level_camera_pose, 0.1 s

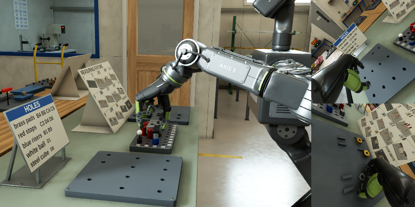R -4 403 1625, -1 100 0, -75 -1 -66, 20, tips 16 22 107, 17 72 108, 6 44 74, -10 40 66, -22 39 60. L -5 243 797, 0 100 0, 95 0 -32, 28, tips 15 -17 124, 15 -77 125, 6 -43 75, -10 -40 66, -22 -39 60. Base. Camera 399, 0 22 97, 100 -2 0
R499601656499600500425499434020t500500500i500500500m500500500r500500500l500500500 L499561449500600500595500468028t500500500i500500500m500500500r500500500l500500500 B500500500

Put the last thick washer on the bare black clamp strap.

R499601656499600500425500434015t501505499i500495500m500500499l500499499 Li500499500
